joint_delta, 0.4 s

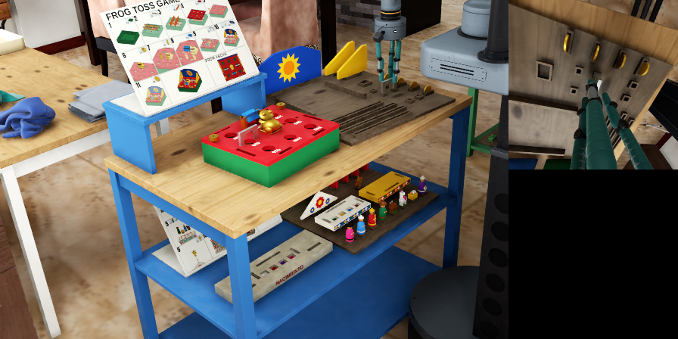R joints 81 -81 57 96 -7 31 27, 482 -151 71, 0 1 -100, -59 -81 -1, 36. Torso joints 852. Base. Camera -751 1508 816, 68 -57 -46, -67 -74 -8

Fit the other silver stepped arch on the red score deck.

R497502525492507479505500
